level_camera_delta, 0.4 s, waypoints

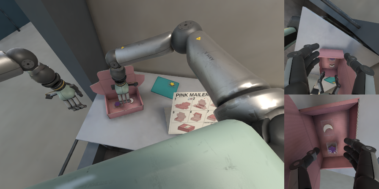R -119 611 394, -2 100 5, 23 5 -97, 66, tips 0 -43 145, 23 41 147, 0 41 147, -23 41 147. L -357 548 317, 17 98 4, -29 1 96, 67, tips 0 44 145, 23 -41 147, 0 -41 147, -23 -41 147. Base. Head -17 56. Camera 736, 0 83 55, 100 0 0

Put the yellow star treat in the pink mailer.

R658516542497521500501t500500500i500500500m500500500r500500500 L501500500500500500501t500500500i500500500m500500500r500500500 B500500500 E501500
